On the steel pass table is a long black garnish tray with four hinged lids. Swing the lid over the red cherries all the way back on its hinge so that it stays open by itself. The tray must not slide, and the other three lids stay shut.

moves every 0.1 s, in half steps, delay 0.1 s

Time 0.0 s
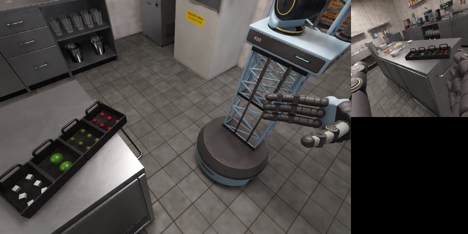C549 R566586326400507499502541591152t500408676i530590678m500590678r470590678e643475371

hold
Ri500503499r500503499
Ri500513494r500513494
Ri500520490r500520490
Ri500528483r500528483
Ri500521485r500521485
Ri500511491r500511491
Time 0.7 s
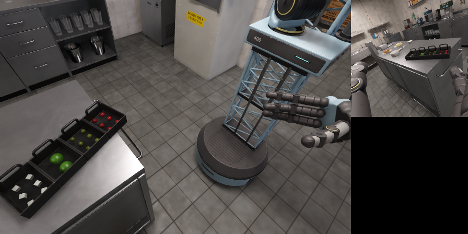C549 R566586326400507499502541591152t500407676i530616665m500590678r470616665e643475371

Ri500505496r500505496
hold
Ri500507494r500507494
R487502508501500498500t500504500m500497500
R468504520502500497500t500507500m500493500
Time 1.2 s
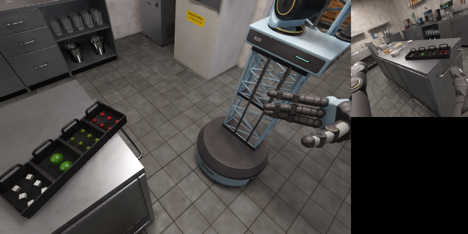C549 R566586326400507499502540591152t500407676i530623659m500590678r470623659e643475371

R443508532503500492500t500510500m500490500
R426512543505498489500t500510500m500490500
R414514551506498487500t500510499m500490499
R405514557509498487500t500508499m500490499
R401516559509498487500t500507500m500490500
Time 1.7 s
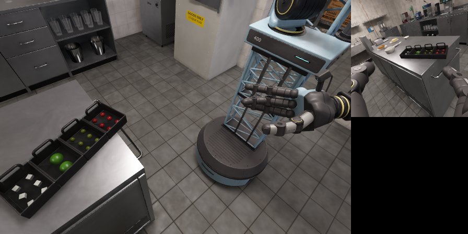C549 R549589336401515499504536593129t500422676i530625657m500574678r470625657e634471373

R401516559507498486500t500506500m500490500
R402516558507498486500t500507500m500489500
R400516557508496484500t500508500m500488500
R400516557510496485500t500508500m500489500
R399516558509496487500t500508500m500489500
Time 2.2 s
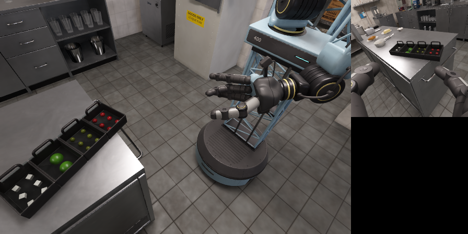C549 R523594351404527498506529596103t500432676i530625657m500558678r470625657e619466377

R400518557509494487500t500508500m500490500
R400518557507492486500t500509500m500495500
R399518558507492486500t500509499m500496500
R400518557509492487500t500510499
R399520555512492486500t500509500
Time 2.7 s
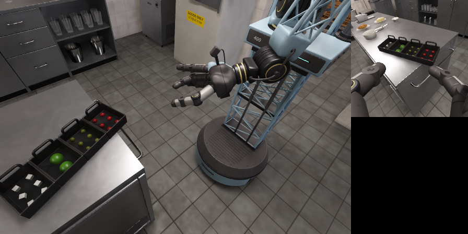C549 R497599366408538495503520598080t500443676i530625657m500547678r470625657e600464381

R400520554512490486500t500501500m500494499
R399520555509488487500t500508500i500497503m500483498r500497503
R400522554509488487500t500503500i500500499m500501500r500500499
R398522553510486488500t500503500i500500499r500500499
R398524553513484487500t500501500i500502498m500509501r500502498
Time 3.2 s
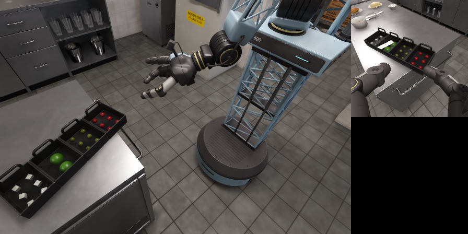C549 R471605380413549491496511599065t500452676i530623658m500539677r470623658e580465388

R415520545511486491500
R444512530507490493500
R466508516503492495500e462500532
R471508512502494497500e457498543
R467508514504494498500e447496559
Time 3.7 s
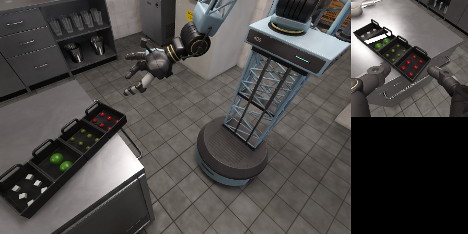C549 R455609389418556487487504599070t500452676i530625657m500545678r470625657e563467397

R466508516505492496500e444494571
R470508516503492495500e445494576
R471508515502492497500e445498579
R470508513504492498500e447502580
R470508513504492498500e450504580
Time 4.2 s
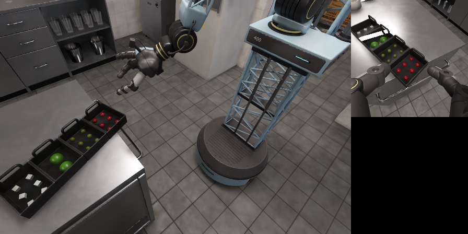C549 R446612393420559485481500598070t500452676i530625657m500545678r470625657e549467414

R471508515505492496500e454506577
R471508515505490496500e458508575
R470510513502490497500e461512570
R470512513502490497500e460516572
R470512513504490498500e457518580
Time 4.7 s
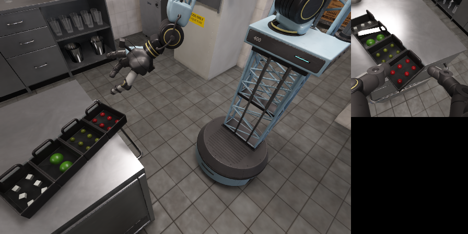C549 R438615396423561481474496596070t500452676i530625657m500545678r470625657e538469432

R467512514507488497500e457522587
R466514516507486497500e460526586
R466514516506486499500e463528581
R467512514506484499500e465530578
R465518513507480497500e463540588
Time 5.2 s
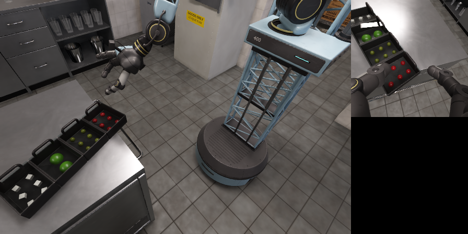C549 R429618400427564477463491593070t500452676i530625657m500545678r470625657e528475452

R459520511508476498500e459550598
R459524511509476501500e462556597
R466522508508474503500e467556591
R476522503508474503500e473554581
R483516501506478502500e480544563
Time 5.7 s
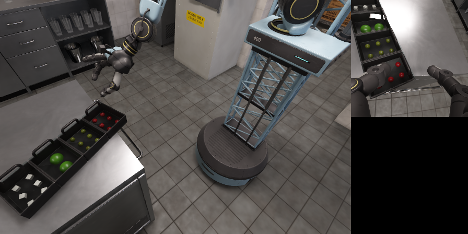C549 R420624402432566468445483582070t500452676i530625657m500545678r470625657e519486473

R489512498503484502500e486534546
Re492520526
hold
hold
hold
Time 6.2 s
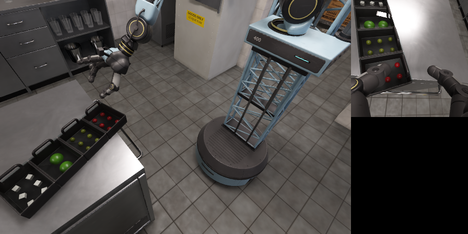C549 R418625402435567464438480576070t500452676i530625657m500545678r470625657e516493483

R495514497t500502500m500498500
R490528493t500505500m500495500
R483542489
R480548487500502500500t500505500m500495500e472546491
R478552486t500505500m500495500e470552487
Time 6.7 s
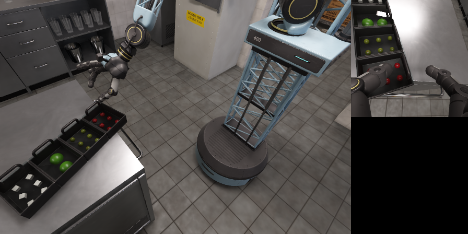C549 R416630401435567463438481576063t500455676i530625657m500542678r470625657e513498482

R477550485500502500500t500505500m500495500e473550487
R478546486t500505500m500495500e476546486
R481540490t500505500m500495500e481540490
R484530492t500505500m500495500e484534492
R488524492t500505500m500495500e487528494
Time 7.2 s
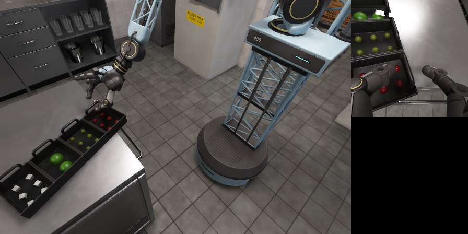C549 R410643397435567464438481576050t500461676i530625657m500535678r470625657e506510479

R492516494t500505500m500495500e492518494
R493512496t500505500m500495500e493514496
R495506497t500505500m500495500e495510497
R497504498t500505500m500495500e497508498
Rt500505500m500495500e498504499
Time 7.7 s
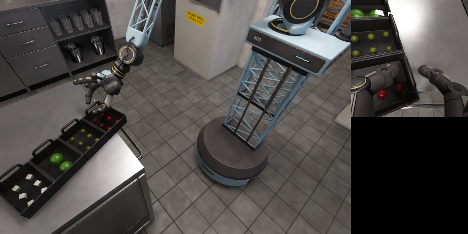C549 R407647396435567464439481577035t500469676i530625657m500527678r470625657e504515477

Rt500505500m500495500
R500500500t500505500m500495500
Rt500505500m500495500
Rt500505500m500495500
Rt500505500m500495500
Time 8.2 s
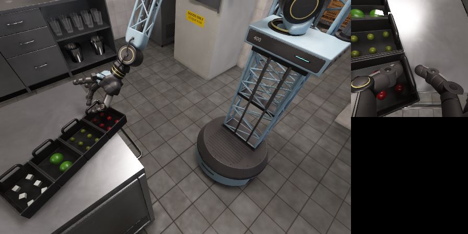C549 R407648396435567464439481577022t500475676i530625657m500520678r470625657e503515477

Rt500505500m500495500
Rt500505500m500495500
Rt500505500m500495500
Rt500499500m500495500
Rt500501499m500498499
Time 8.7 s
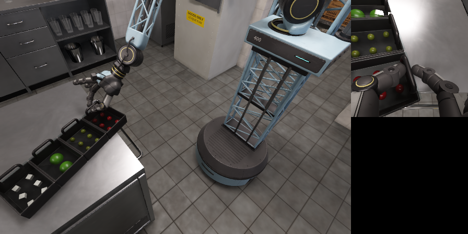C549 R407648396435567464439481576009t500481676i530625657m500514678r470625657e503515477

Rt500504499i500496504m500496498r500496504
Rt500505498i500493506r500493506
Ri500493506r500493506
Rt500504499r500495504
Ri500495504m500496498r500495504
R502498501502502501500
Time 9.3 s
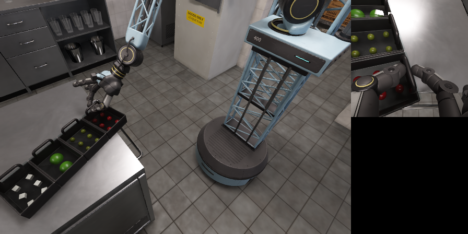C549 R407648396435567464438481576008t500482676i530618663m500513678r470618663e503515477

R504488498504500505500
R508476496506500509500
R514460493511498512500
R519450489515498517500e518452469
R528444483517498521500
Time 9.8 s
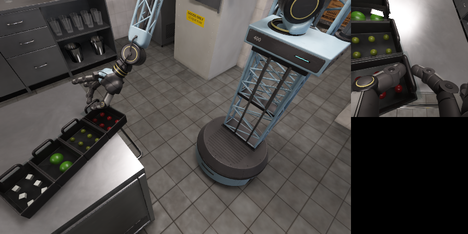C549 R409643395431565467439474575008t500482676i530614666m500513678r470614666e505511474

R538442479519498522500
R544444474521498523500
R549448470521498523500e526446424
R551458469521498523500e530450412
R555464467520498525500e527462412
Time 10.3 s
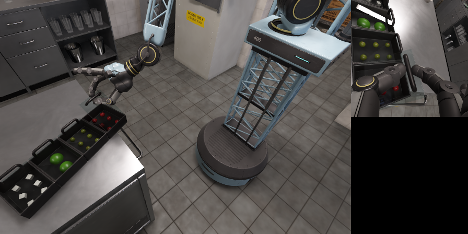C549 R419627389419553476446448566007t500482676i530614666m500513678r470614666e511497461

R560472463520498525500e520478422
R563478463521498523500e517490427
R564490461521498523500e511502426
R565498459520498525500e507514421
R562504464519498522500e511518411
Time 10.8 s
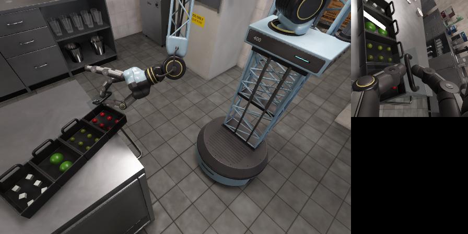C549 R435621379409538481458426553007t500482676i530614666m500513678r470614666e517491441

R554512469516500520500e516518403
R542514473513500516500e521518403
R533514479511500512500e525516411
R523512487509500508500e522512431
R515510491506500506500e516510451
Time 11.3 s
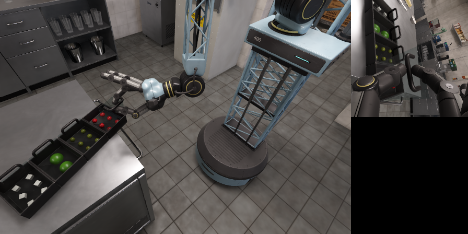C549 R447623372405526484470415543007t500483676i530614666m500513678r470614666e521494418

R508506496e509508472
hold
hold
hold
R500502500t500501499m500498499e507500490
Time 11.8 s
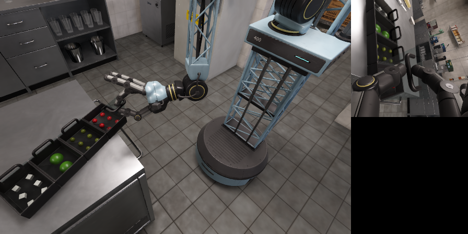C549 R448623371404524484471414541007t500483676i530614666m500513678r470614666e524495411

R503502499t500501500m500499500e512498482
R504500501t500499500m500501500e514496478
R506498502e516494479
R508496503t500498500m500501500e517494478
R513494502t500498500m500501500e521492475
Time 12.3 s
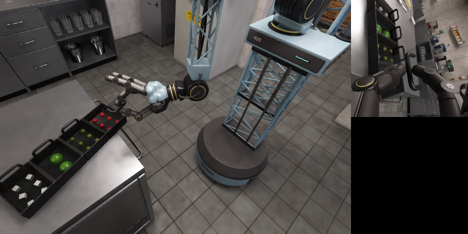C549 R449624371404524484471414541009t500482676i530614666m500514678r470614666e527495407

R522490503t500495500m500504500e531486468
R533486505t500492500i500505496m500508500r500505496e541480460
R548478508t500490500i500508494m500511500r500508494e557472449
R558470510t500489500i500508493m500512500r500508493e570464448
R566460510t500488500i500506495m500513500r500506495e564458468
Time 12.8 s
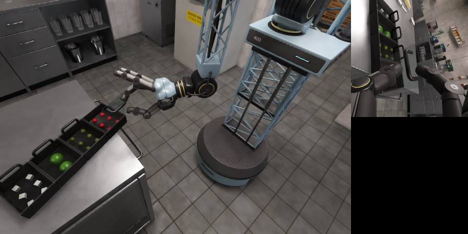C549 R458620373404524484471414541027t500473676i530620662m500524678r470620662e536490398

R566454510t500488500m500512500e552452494
R557454511i500502498m500509500r500502498
R547458509
R533468505i500501499r500501499
R519480503i500504496m500501500r500504496
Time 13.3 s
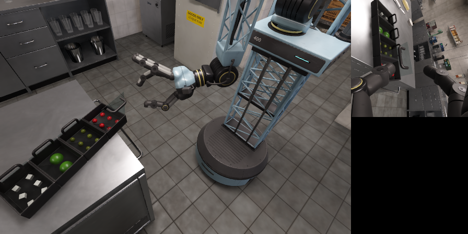C549 R473609375404525484471414541054t500460676i530621660m500538678r470621660e549478396

R508492503
Ri500504497r500504497
hold
Ri500502498r500502498
hold
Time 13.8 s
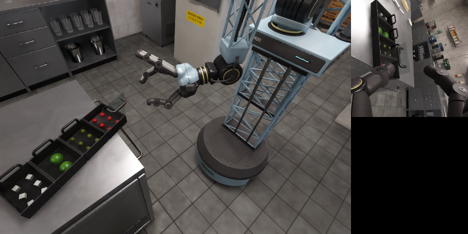C549 R474607376404524484471414541055t500460676i530625657m500538678r470625657e552476397

hold
hold
hold
hold
hold
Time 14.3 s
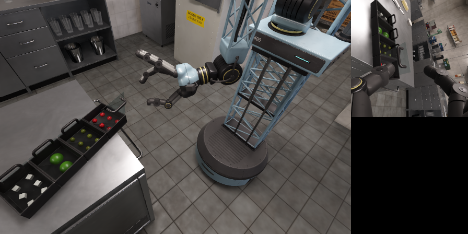C549 R474607375404524484471414541055t500460676i530625657m500538678r470625657e552476397

hold
hold
hold
hold
hold
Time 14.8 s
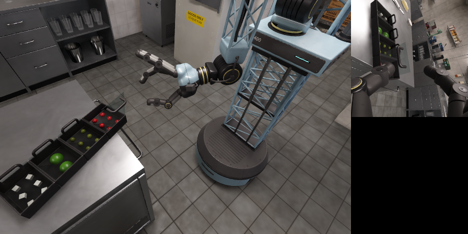C549 R474607375404524484471414541055t500460676i530625657m500538678r470625657e552476397

done
